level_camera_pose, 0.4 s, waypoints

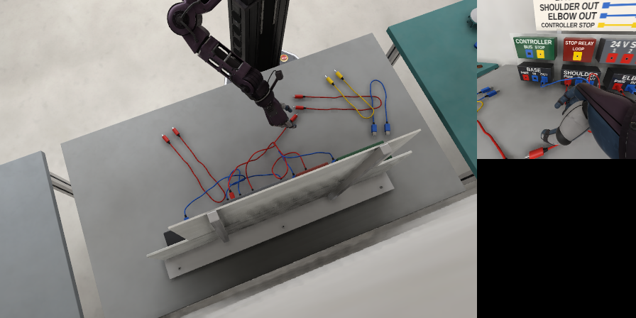R 159 1110 492, 62 77 14, 22 0 -98, 28, tips 13 11 104, 13 67 105, 5 37 62, -9 33 56, -18 33 50. Base. Camera 2058, -2 95 30, 100 2 0
R540777373562577514522500402028t500500500i500500500m500500500r500500500l500500500 B500500500

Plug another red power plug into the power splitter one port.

R539782377549577540563500422028t500499500r500500499
